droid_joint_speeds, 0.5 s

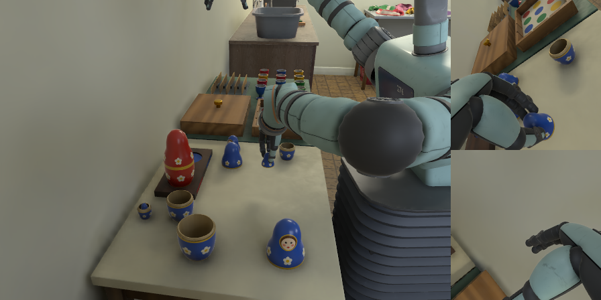R joints 137 78 -79 94 -119 110 -168, 534 -224 404, 0 0 -100, 100 0 0, 81, tips 13 -10 103, 18 89 104, 3 90 105. L joints 104 63 -86 124 103 -46 19, 433 36 86, -1 0 -100, -22 97 0, 16, tips 13 -25 104, 20 -53 105, 6 -54 105. Torso joints 152. Base. Camera 531 755 508, 1 -87 -49, -100 -1 -1

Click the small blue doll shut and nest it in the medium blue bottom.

[0.00, 0.00, 0.00, 0.00, 0.00, 0.00, 0.00, 0.00, 0.000, 0.000, 0.000, 0.000, 0.000, 0.000, 0.000, 0.000, 0.000, -0.11, 0.00, 0.13, -0.71, 0.53, -0.20, -0.59, 0.98, 0.000, -0.002, -0.002, -0.001, 0.003, -0.002, 0.000, 0.000, -0.002, 0.000, 0.000, 0.000, 0.000]
